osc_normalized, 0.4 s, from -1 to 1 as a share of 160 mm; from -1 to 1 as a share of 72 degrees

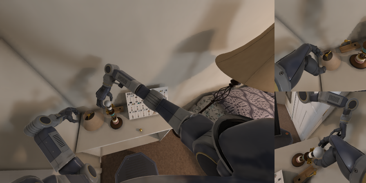R 491 108 382, 0 0 -100, -59 81 0, 52, tips 14 13 124, 23 80 126, 6 81 125, -10 40 66, -21 39 59. L 462 327 323, 4 -20 -98, -99 -17 0, 44, tips 15 -17 124, 24 -76 126, 6 -77 126, -10 -40 66, -21 -39 59. Base. Camera 109 -17 922, 62 -15 -77, -23 -97 0

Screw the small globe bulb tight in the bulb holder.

[0.002, 0.001, -0.001, 0.000, 0.000, 0.000, 0.14, 0.006, 0.036, 0.000, 0.000, -0.031, 0.000, 0.000, -0.034, 0.000, 0.000, 0.000, 0.000, 0.000, 0.000, 0.000, 0.002, 0.001, -0.001, 0.000, 0.000, 0.000, 0.07, 0.000, 0.000, 0.000, 0.000, 0.000, 0.000, 0.000, 0.000, 0.000, 0.000, 0.000, 0.000, 0.000, 0.000, 0.000, 0.000, 0.000, 0.000]
